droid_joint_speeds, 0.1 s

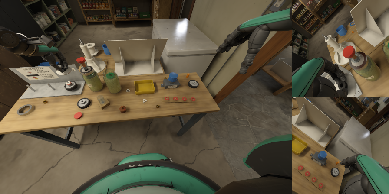R joints 23 72 20 135 78 -101 38, 376 -313 380, 0 0 -100, 100 0 0, 96, tips 15 -12 123, 21 106 124, 4 106 125, -13 107 122, -28 104 102. L joints 61 68 -46 100 61 -70 25, 562 362 248, 1 6 -100, -100 3 -1, 14, tips 15 -32 125, 24 -60 126, 6 -62 126, -11 -43 56, -22 -42 51. Torso joints 272. Base. Camera 118 -8 557, 59 -7 -81, -10 -99 1

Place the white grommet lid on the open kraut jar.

[0.01, 0.01, -0.02, 0.00, 0.00, 0.01, 0.01, 0.00, 0.000, 0.000, 0.000, 0.000, 0.000, 0.000, 0.000, 0.000, 0.000, 0.000, 0.000, 0.000, 0.000, 0.000, 0.000, 0.38, -0.51, -0.01, -0.11, -0.07, -0.43, -0.10, 1.00, 0.000, 0.000, 0.000, 0.000, 0.000, 0.000, 0.000, 0.000, 0.000, 0.000, 0.000, 0.000, 0.000, 0.000, 0.000, -0.001, 0.000, 0.000, 0.00]
